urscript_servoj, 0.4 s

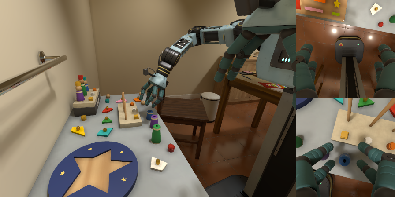R joints 64 91 -83 125 59 -50 131, 459 -356 95, 50 4 -87, 8 -100 0, 42, tips 19 -29 131, 19 29 131, -19 29 131, -19 -29 131. L joints 107 27 -86 98 -73 99 -17, 432 58 296, 0 0 -100, 0 -100 0, 112, tips 19 66 131, 19 -66 131, -19 -66 131, -19 66 131. Torso joints 624. Base. Camera 700 203 368, -37 -84 -39, -92 39 2
servoj([1.1145, 1.5849, -1.4480, 2.1802, 1.0271, -0.8665, 2.2868]) # right
rq_move(159) # right
set_thumb([0.019, -0.029, 0.131]) # right
set_index([0.019, 0.029, 0.131]) # right
set_middle([-0.019, 0.029, 0.131]) # right
set_ring([-0.019, -0.029, 0.131]) # right
servoj([1.8728, 0.4720, -1.5041, 1.7051, -1.2742, 1.7333, -0.3038]) # left
rq_move(0) # left
set_thumb([0.019, 0.066, 0.131]) # left
set_index([0.019, -0.066, 0.131]) # left
set_middle([-0.019, -0.066, 0.131]) # left
set_ring([-0.019, 0.066, 0.131]) # left
set_torso([0.624])
set_base([0.000, 0.000, 0.0000])

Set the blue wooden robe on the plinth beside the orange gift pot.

servoj([1.1061, 1.5773, -1.4541, 2.1768, 1.0235, -0.8551, 2.2831]) # right
rq_move(158) # right
set_middle([-0.019, 0.030, 0.131]) # right
set_base([0.000, 0.000, 0.0003])
